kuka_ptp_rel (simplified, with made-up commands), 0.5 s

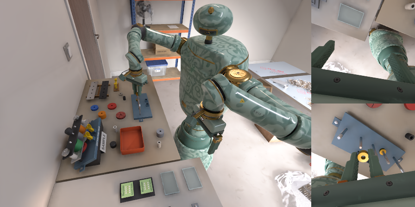R joints 117 18 -104 100 136 -96 70, 445 -39 1036, 0 -1 -100, 61 -79 1, 21. L joints 85 92 -54 134 157 -135 95, 301 380 1087, 0 0 -100, 0 -100 0, 110. Torso joints 315. Base. Camera 579 651 1528, -26 -73 -63, -95 32 2

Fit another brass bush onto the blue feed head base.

R: PTP_REL {A1 -2.17, A2 -1.18, A3 -0.70, A4 -0.07, A5 -2.93, A6 1.82, A7 0.52}
R: GRIP(12.7)
L: PTP_REL {A1 -0.02, A2 0.07, A3 -0.05, A4 -0.04, A5 -0.10, A6 0.10, A7 -0.18}
